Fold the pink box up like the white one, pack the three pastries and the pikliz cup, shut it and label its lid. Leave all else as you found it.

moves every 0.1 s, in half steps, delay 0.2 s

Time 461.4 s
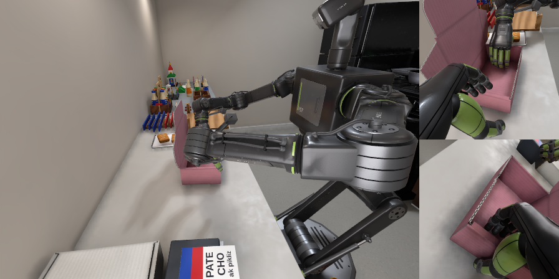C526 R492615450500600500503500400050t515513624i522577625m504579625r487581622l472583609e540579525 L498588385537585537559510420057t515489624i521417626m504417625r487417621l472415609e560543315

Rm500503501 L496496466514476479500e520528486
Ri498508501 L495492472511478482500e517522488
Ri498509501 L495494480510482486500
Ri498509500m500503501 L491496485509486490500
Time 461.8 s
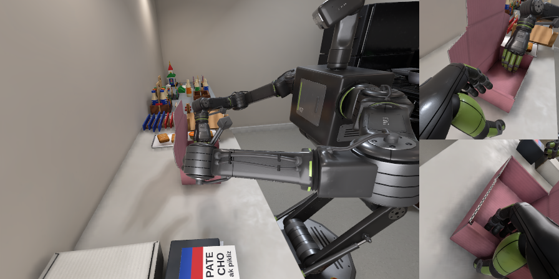C526 R492615450500600500503500400050t515513624i521577625m504580625r487581622l472583609e540578525 L497586378541574553574507433057t515489624i521417626m504417625r487417621l472415609e564548312

Ri498510500 L489498487508486492500e507516496
R502518500 L484496490508482492500e507518496
Ri499509500 L479498493510480492500e507522498
Ri500506500 L470496495512476495500e509524498
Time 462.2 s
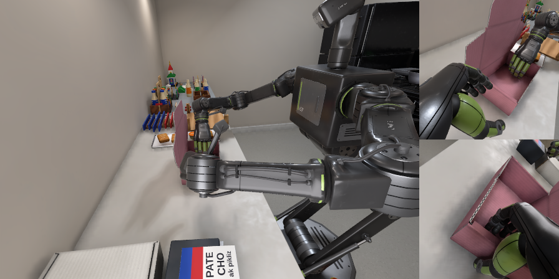C526 R492615450500600500503500400051t515513624i520579625m504580625r487581622l472583609e540578525 L495585374540566563582505443057t515489624i521417626m504417625r487417621l472415609e566551310

Ri501504500 L466502498514470495500e507526498
Ri501503501 L461500499514468495500e511522497
L459498498514466495500e509522498
Ri501502501m499503502 L459498498516466496500e506522499
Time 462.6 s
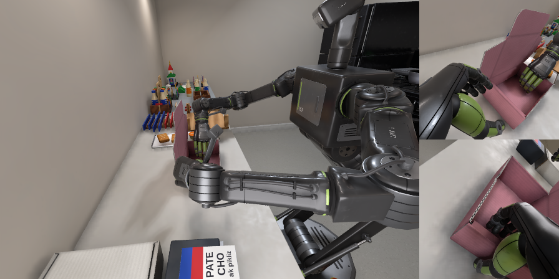C526 R492615450500600500503500400054t515513624i520583625m505580625r487581622l472583609e540578525 L488585373530558576592505460057t515489624i521417626m504417625r487417621l472415609e568556310

Rm499503501 L459500498516468494500e508518500
Ri501501500 L459500500516468494500e506518501
Ri501501500 L461500501516466496500e504518501
Rm499502501 L465498502513470497500e504512501
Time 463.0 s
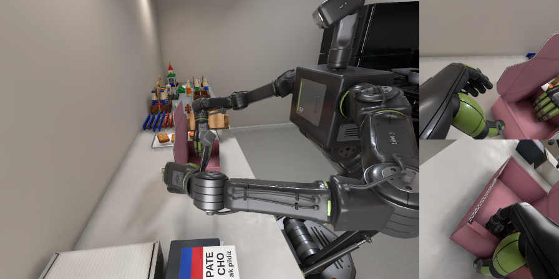C526 R492615450500600499503499400054t515513624i520583626m504581625r487581622l472583609e540578525 L479585372512548587599504484057t515489624i521417626m504417625r487417621l472415609e570560310

Ri501500500 L473498502511476497500e500506502
L483498502507486498500e498502501
Ri501499500m499501501 Le498502501
L500498502
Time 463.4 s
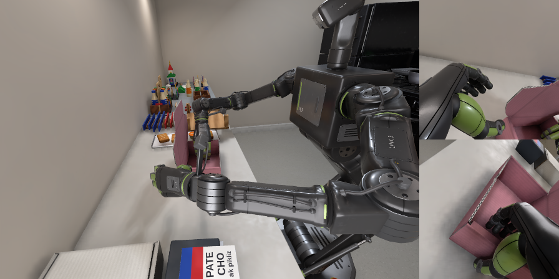C526 R492615449499600499503499400054t515513624i521582625m504581625r487581622l472583609e540578525 L470584372493538592600501507057t515489624i521417626m504417625r487417621l472415609e570563310

hold
Ri501499501
Ri502498501
hold
Rm500501501 L505496503
Ri501498500
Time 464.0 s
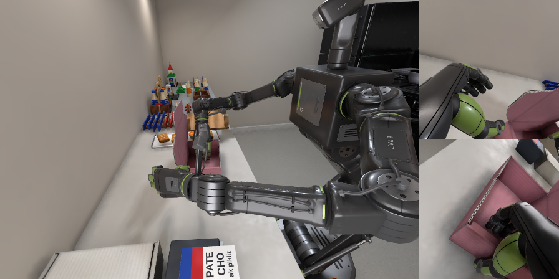C526 R492615449499600499503499400053t515513624i521582626m503581625r487581622l472583609e540579525 L469585372492538592600501509057t515489624i521417626m504417625r487417621l472415609e570563310

Ri501497500
hold
hold
R506526508 L471502516498506501500t500495500i500505500m500505500r500505500l500506500
R506534508i501497500m500501501 L443504529495514503500
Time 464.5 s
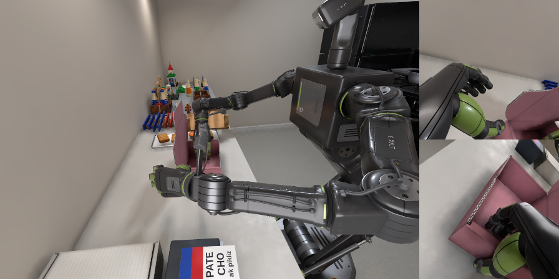C526 R492615449499600499502499400053t515513624i521581626m504581625r487581622l472583609e540579525 L470584372492538592600501509057t515489624i521417626m504417625r487417621l472415609e570563310

Ri501497500 L443506539495516503500t500499500i500501500m500501500r500504500
R506534510t500501500m501501501 L457506541496512501500t500492499i500503499m500501500
Ri500497500 L477502544t500501500i500501500m500500501
Rm500502502 L497498545t500493500i500505500m500503500r500501500
